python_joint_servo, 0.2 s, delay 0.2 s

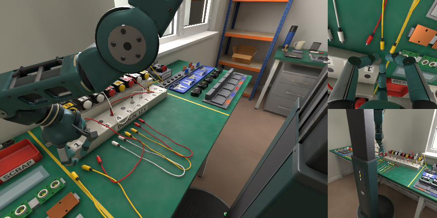R joints -43 26 51 -23 -107 -34, 387 227 64, 6 2 -100, 22 97 3, 19, tips 0 -18 152, 15 9 152, -15 9 153. Torso joints 830. Base. Camera 7 304 442, 48 -66 -58, -80 -60 2
arm.servo_j([-0.755, 0.448, 0.886, -0.409, -1.872, -0.587])
arm.gripper.move(0.019)
arm.move_thumb(0.000, -0.018, 0.152)
arm.move_index(0.015, 0.009, 0.152)
arm.move_middle(-0.015, 0.009, 0.153)
torso.move(0.830)
base.move(0.000, 0.000, 0.000)

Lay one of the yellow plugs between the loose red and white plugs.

arm.servo_j([-0.808, 0.300, 1.045, -0.428, -1.793, -0.483])
